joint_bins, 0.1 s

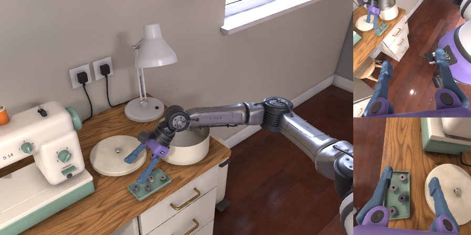R joints 73 67 -70 86 -81 51 -22, 627 -402 818, 60 39 -70, 55 -83 0, 87. L joints 77 30 -38 107 -66 89 -9, 393 52 1026, -15 -76 -63, -99 8 14, 100. Torso joints 40. Camera 424 331 1566, 8 -80 -59, -100 -9 -1

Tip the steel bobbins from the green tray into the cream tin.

128 127 129 127 133 133 119 221 128 128 128 128 128 128 128 255 128
